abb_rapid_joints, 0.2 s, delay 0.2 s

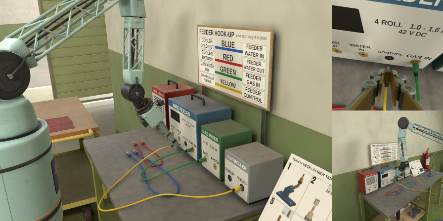R joints -29 61 128 24 -41 6, 710 275 84, 55 0 -83, 0 -100 0, 15. Torso joints 350. Camera 117 -1075 726, 37 88 -31, 92 -40 -5
MoveAbsJ [-29.1,60.5,127.8,24.0,-40.9,6.3], vmax, fine, tool0;
g_MoveTo 15.5;
Set_torso [349.5];

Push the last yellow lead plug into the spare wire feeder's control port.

MoveAbsJ [-29.1,61.0,127.5,24.3,-41.4,6.2], vmax, fine, tool0;
g_MoveTo 0.0;
